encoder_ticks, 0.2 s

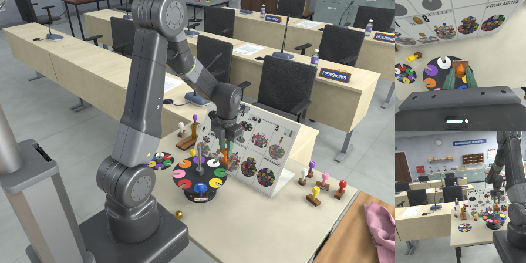R joints -7 31 104 0 45 9, 465 -15 185, 0 0 -100, -3 -100 0, 24. Torso joints 524. Base. Camera -223 -562 850, 59 59 -55, 70 -71 -2
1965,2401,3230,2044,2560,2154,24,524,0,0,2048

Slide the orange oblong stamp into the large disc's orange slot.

1858,2376,3263,2045,2555,2551,0,524,0,0,2048
